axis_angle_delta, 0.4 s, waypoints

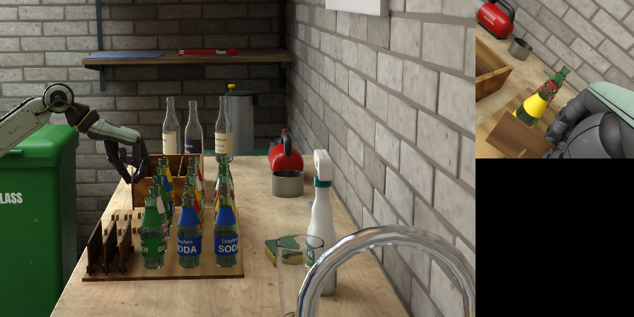R 326 -402 1028, 7 -16 -98, 41 -89 18, 0, tips 19 48 148, 30 66 150, 8 66 149, -13 52 67. Base. Camera -1303 -1178 1466, 93 29 -22, 29 -96 -1

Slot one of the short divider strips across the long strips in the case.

position: 8.2 4.1 1.9; rotation: -0.03 0.03 1.00 25.1; thumb: 0.3 2.2 -0.9; index: -0.2 -0.9 -0.4; middle: -0.1 -1.0 -0.5; ring: 0.0 0.0 0.0
